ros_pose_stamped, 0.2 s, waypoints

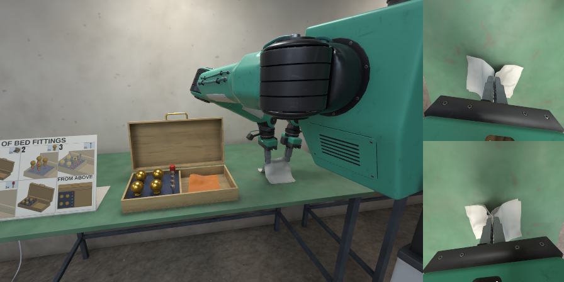R 538 -201 85, 3 9 -100, -98 22 -1, 3. L 559 -100 86, -2 -10 -100, 98 -22 0, 3. Base. Camera -212 520 494, 88 -37 -30, -39 -92 -2
right_pose: {position: {x: 0.5378, y: -0.2014, z: 0.0848}, orientation: {x: -0.623, y: 0.780, z: 0.028, w: 0.041}}
right_gripper: {position: 0.0034}
left_pose: {position: {x: 0.5585, y: -0.1003, z: 0.0863}, orientation: {x: 0.781, y: 0.623, z: -0.038, w: 0.032}}
left_gripper: {position: 0.0033}
base: {forward: 0.0000, left: 0.0000, turn_left: 0.000}

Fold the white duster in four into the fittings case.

right_pose: {position: {x: 0.5384, y: -0.2015, z: 0.0946}, orientation: {x: -0.624, y: 0.780, z: 0.027, w: 0.041}}
right_gripper: {position: 0.0000}
left_pose: {position: {x: 0.5585, y: -0.0997, z: 0.0962}, orientation: {x: 0.781, y: 0.623, z: -0.037, w: 0.032}}
left_gripper: {position: 0.0000}
base: {forward: 0.0001, left: 0.0000, turn_left: 0.000}
